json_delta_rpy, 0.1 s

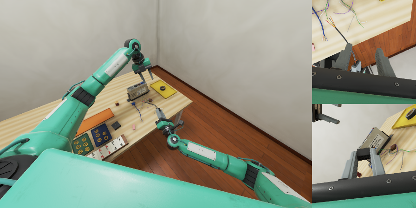R 538 83 151, 84 53 8, 43 -59 -68, 25. L 689 189 279, 1 -36 -93, 37 -87 33, 46. Camera 133 17 685, 65 14 -75, 21 -98 0

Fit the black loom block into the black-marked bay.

{"right": {"position": {"x": 2.1, "y": 1.8, "z": 7.0}, "rotation": {"roll": 3.6, "pitch": 1.5, "yaw": 1.6}, "grip": 0.00}, "left": {"position": {"x": -3.0, "y": -1.1, "z": 4.2}, "rotation": {"roll": -0.5, "pitch": 0.3, "yaw": -0.4}}}
